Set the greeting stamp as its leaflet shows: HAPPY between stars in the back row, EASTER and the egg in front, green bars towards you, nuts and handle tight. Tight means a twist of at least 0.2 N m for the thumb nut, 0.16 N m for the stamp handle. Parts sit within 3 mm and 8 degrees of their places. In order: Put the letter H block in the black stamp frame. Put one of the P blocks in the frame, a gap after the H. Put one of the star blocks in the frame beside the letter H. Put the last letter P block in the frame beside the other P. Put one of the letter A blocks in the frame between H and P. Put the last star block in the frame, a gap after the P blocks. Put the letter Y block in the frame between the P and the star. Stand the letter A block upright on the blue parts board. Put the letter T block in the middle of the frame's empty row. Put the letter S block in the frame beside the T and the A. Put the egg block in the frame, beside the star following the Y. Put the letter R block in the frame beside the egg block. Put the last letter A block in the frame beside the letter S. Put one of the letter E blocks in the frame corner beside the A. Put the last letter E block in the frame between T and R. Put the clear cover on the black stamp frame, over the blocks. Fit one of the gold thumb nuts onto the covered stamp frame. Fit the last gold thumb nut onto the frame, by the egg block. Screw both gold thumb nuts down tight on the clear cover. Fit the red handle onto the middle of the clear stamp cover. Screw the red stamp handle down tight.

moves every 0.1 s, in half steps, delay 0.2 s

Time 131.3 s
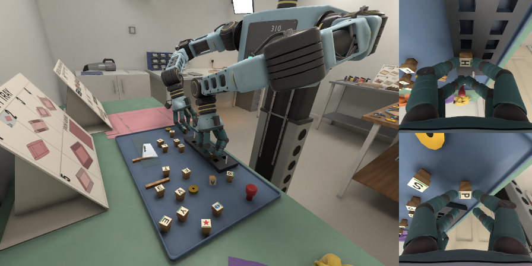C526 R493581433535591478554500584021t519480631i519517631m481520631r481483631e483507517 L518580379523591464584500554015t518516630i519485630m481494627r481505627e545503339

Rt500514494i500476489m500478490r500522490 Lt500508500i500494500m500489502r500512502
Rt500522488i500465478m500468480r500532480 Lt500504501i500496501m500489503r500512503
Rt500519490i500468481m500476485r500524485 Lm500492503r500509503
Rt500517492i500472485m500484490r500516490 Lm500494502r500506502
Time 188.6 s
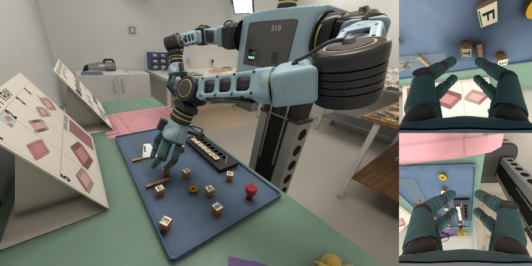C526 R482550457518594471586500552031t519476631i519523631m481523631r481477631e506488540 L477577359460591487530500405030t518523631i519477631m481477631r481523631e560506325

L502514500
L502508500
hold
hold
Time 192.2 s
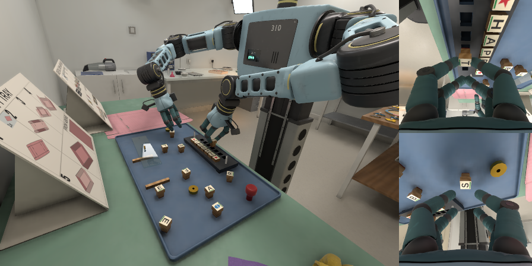C526 R480575424542591504490500600031t519476631i519523631m481523631r481477631e472503494 L516575401477591535416500446014t518514630i519484631m481495627r481505627e567503319

hold
hold
R502506500 L502500502500498500500
R504514500500502500500 L500502502500496500500
R504522500 L500508500
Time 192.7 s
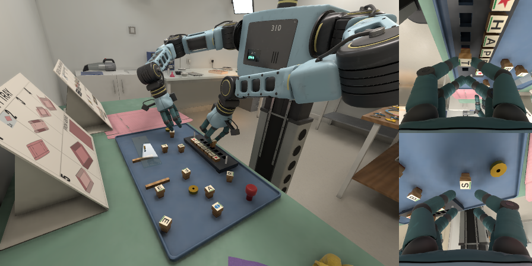C526 R480575424542591504490500600031t519476631i519523631m481523631r481477631e472503494 L516575401477591536416500446014t518514630i519484631m481495627r481505627e567503319

R504528502 L500514500e494500503
R502526500 L502518500e494504505
R502522500 L504518502
R502514502 L504516502
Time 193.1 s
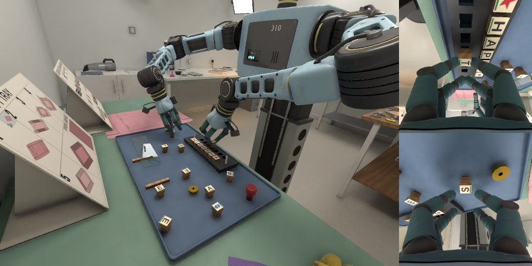C526 R480579424542590504491500600031t519476631i519523631m481523631r481477631e472504493 L516577401477591535417500445014t518514630i519484631m481495627r481505627e567503320

R502508502 L502514500t500486494i500523489m500512493r500488493
hold
hold
hold
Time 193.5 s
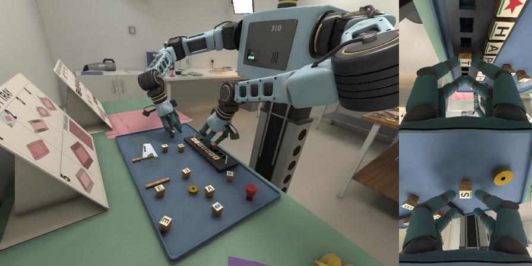C526 R480581424542590504491500600031t519476631i519523631m481523631r481477631e472506493 L516580401477591535417500445014t518514630i519484631m481494627r481505627e566504320

hold
Rt500510500i500490500m500495500r500510500 L502500502t500492497i500513495m500507497r500493497
Lt501500500i500501500m500500501r500500501
Rt500507500i500495500r500505500 Lt500502500i500498500m500498500r500502500
Rt500499500m500495500r500504500 L502500500t500504500i500496500m500496500r500504500
Rm500495500 Lt500507500i500493500m500490501r500510501
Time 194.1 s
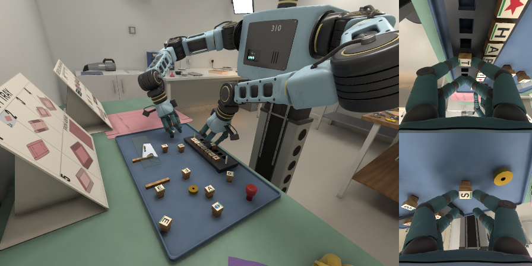C526 R480581424542591504491500600019t519483631i519517631m481520631r481483631e472506493 L516580401477591535417500445015t518515630i519483631m481494628r481506628e566505320

R502500500m500495500 L502500500t500508500i500493500m500488502r500512502
Rt500511497i500484494m500487495r500514494 Lt500505501i500497500m500489503r500512503
Rt500521491i500470484m500474485r500527484 Lt500504501m500492502
Rt500527486i500462475m500467477r500534476 Lt500504501m500495501r500505501
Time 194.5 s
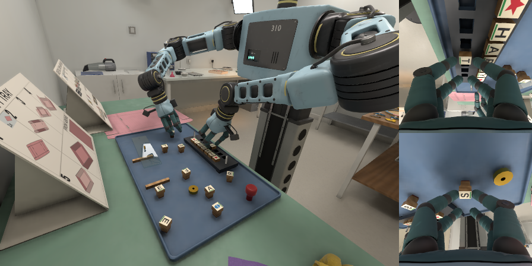C526 R480581424542591504491500600019t519482631i519517631m481515631r481486631e472506493 L516580401477591535417500445026t518520630i519477631m481486629r481514629e566505320

Rt500523488i500465478m500477484r500524483
Rt500521490i500467481m500479487r500521487 Lt500505501m500498500r500502500
Rt500520491i500468482m500480488r500520488
Rm500481488 Lt500506502
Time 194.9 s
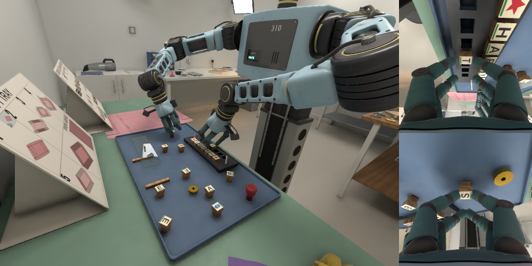C526 R480581424542591504491500600014t519486630i519515631m481506627r481496627e472506493 L516580401477591535417500445028t518521630i519476631m481478631r481522631e566505320

Rt500519491i500469483m500481489r500519488
Rt500519492r500519489 L500492498t500507502
Rt500518492i500470484m500482490r500518489 L500478498
L499462494500506500500
L501446488500514500500t501505501
